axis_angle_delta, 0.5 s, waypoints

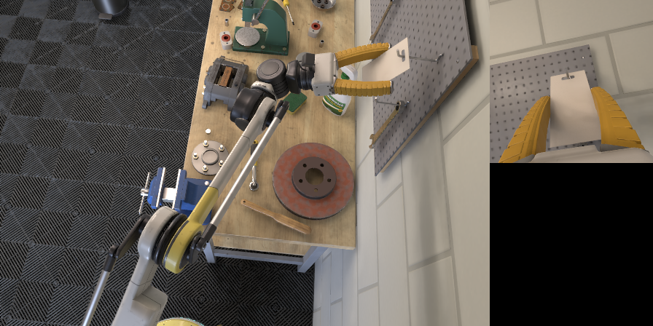R 906 -80 1612, 50 -81 31, -85 -53 -1, 78. Camera 274 -159 2350, 32 23 -92, 61 -79 1

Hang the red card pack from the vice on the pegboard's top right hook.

position: 1.7 -2.5 -0.4; rotation: -0.85 -0.53 -0.01 16.2; gripper: 7.5
